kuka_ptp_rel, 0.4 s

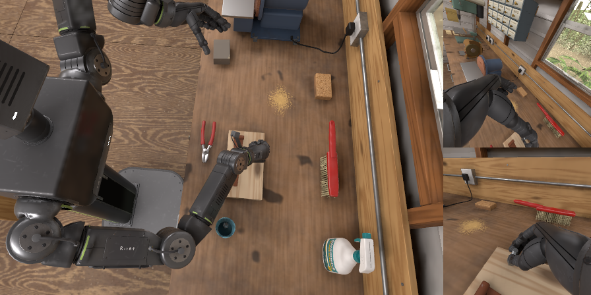R joints 57 4 -82 72 -154 42 -86, 561 175 67, -2 61 -79, 100 3 0, 4, tips 13 28 104, 20 43 105, 5 46 105, -9 34 54, -18 33 49. L joints 20 127 21 140 -89 68 -27, 406 262 493, 72 -40 -57, -37 -91 18, 81, tips 13 10 103, 18 -89 104, 3 -89 105, -11 -90 102, -24 -88 86. Torso joints 803. Camera 458 -198 1020, -3 34 -94, 100 9 0

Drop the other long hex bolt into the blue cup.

R: PTP_REL {A1 2.44, A2 12.53, A3 0.41, A4 17.57, A5 2.97, A6 7.56, A7 -0.25}
R: GRIP(0.0)
R: SET_thumb({thumb_x -0.6, thumb_y -0.4, thumb_z 0.5})
R: SET_index({index_x 0.2, index_y -1.4, index_z -0.1})
R: SET_middle({middle_x 0.2, middle_y -1.5, middle_z -0.3})
R: SET_ring({ring_x 0.0, ring_y 0.0, ring_z -2.7})
R: SET_little({little_x 0.8, little_y 0.0, little_z -0.9})
L: PTP_REL {A1 -0.06, A2 0.09, A3 0.09, A4 -0.01, A5 0.05, A6 -0.02, A7 0.05}
